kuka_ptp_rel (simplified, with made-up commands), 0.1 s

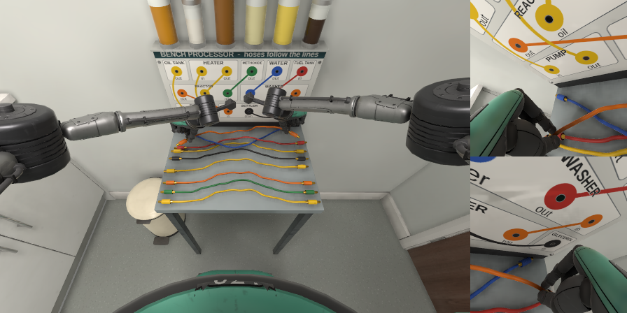R joints 83 21 -110 67 45 -76 98, 608 -191 64, -3 -20 -98, 79 -60 9, 0, tips 15 37 125, 17 54 126, 6 44 66, -10 42 58, -22 41 53. L joints 75 24 -98 76 35 -88 100, 568 165 68, -5 20 -98, -77 -64 -9, 0, tips 15 -35 125, 16 -52 126, 6 -45 63, -10 -43 56, -22 -42 51. Torso joints 312. Base. Head 0 50. Camera 103 0 580, 60 0 -80, 0 -100 0

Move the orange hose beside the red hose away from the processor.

R: PTP_REL {A1 0.98, A2 3.57, A3 -0.75, A4 6.18, A5 -1.87, A6 0.55, A7 -0.58}
R: SET_thumb({thumb_x 0.3, thumb_y 1.1, thumb_z -0.3})
R: SET_index({index_x 0.4, index_y -1.8, index_z -0.4})
L: PTP_REL {A1 0.42, A2 2.60, A3 -0.57, A4 4.47, A5 -1.02, A6 1.05, A7 -1.44}
L: SET_thumb({thumb_x 0.5, thumb_y -2.2, thumb_z -1.3})
